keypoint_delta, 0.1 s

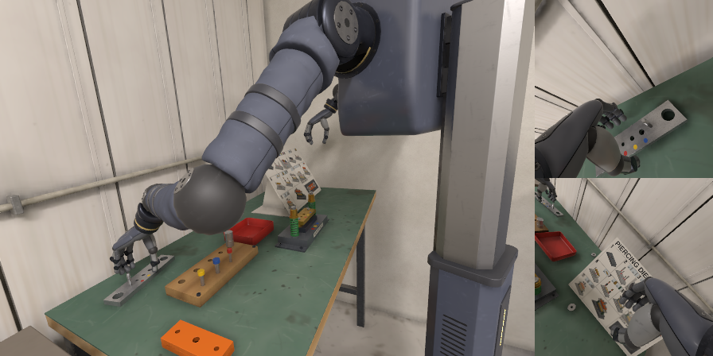R 211 93 1107, 0 100 1, -98 0 21, 39, tips 15 20 124, 21 74 125, 4 74 126, -12 75 122, -28 76 109. L -364 349 613, 0 100 0, 96 0 -27, 63, tips 15 -7 124, 21 -86 125, 4 -86 125, -13 -86 121, -27 -85 110. Base. Camera 1206, -2 21 98, 100 8 0

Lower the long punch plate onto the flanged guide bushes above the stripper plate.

R500500500t500500500i500500500m500500500r500500500l500500500 L499512499496501504504500500t500499500i500500500m500500500r500500500l499496499 B500500500
